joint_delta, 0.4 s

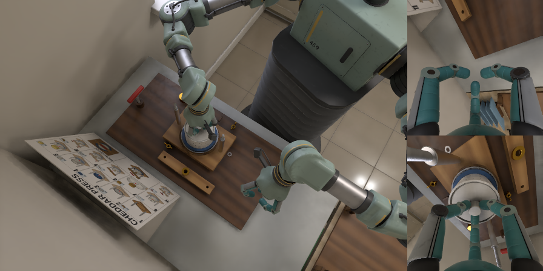R joints 76 29 -78 102 -143 121 -109, 489 -118 136, 0 -1 -100, 74 -67 1, 19, tips 0 -18 146, 15 9 146, -15 8 147. L joints 89 43 -87 118 -140 104 -120, 510 179 201, 32 -3 -95, -90 -32 -29, 22, tips 0 19 132, 16 -9 132, -16 -9 132. Torso joints 433. Base. Camera 705 174 1031, -22 -27 -94, -78 63 0

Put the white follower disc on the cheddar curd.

R488500497496495487503486t500511495i486493493m514492493 L500500500500500500500501t500500500i500500500m500500500 B500500500
